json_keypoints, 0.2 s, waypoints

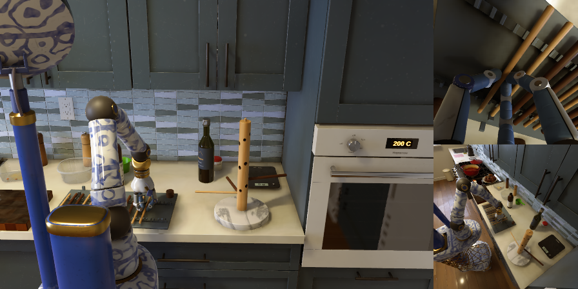R 447 3 26, 0 0 -100, -2 100 0, 6, tips 0 -16 147, 5 5 146, -9 5 145. Base. Camera -969 -372 906, 92 5 -38, 6 -100 1
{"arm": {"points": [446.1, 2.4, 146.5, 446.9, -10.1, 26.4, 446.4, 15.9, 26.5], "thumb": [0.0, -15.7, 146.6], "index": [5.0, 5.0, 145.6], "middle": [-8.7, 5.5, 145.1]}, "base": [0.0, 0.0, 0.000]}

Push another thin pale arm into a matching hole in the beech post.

{"arm": {"points": [446.2, 2.5, 154.2, 446.9, -7.0, 34.2, 446.6, 13.0, 34.3], "thumb": [0.0, -9.1, 144.0], "index": [1.1, 0.2, 142.4], "middle": [-5.1, 2.9, 143.3]}, "base": [0.0, -0.1, 0.000]}
